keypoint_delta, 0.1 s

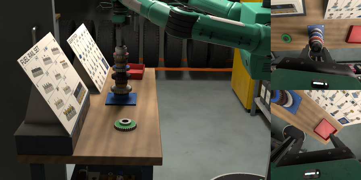R -31 366 1823, 1 100 0, -69 0 73, 98. L -61 379 1565, 0 100 0, 25 0 97, 48. Camera 1540, 0 36 93, 100 -1 0

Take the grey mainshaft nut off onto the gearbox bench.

R500500500 L501501501494499465504500535
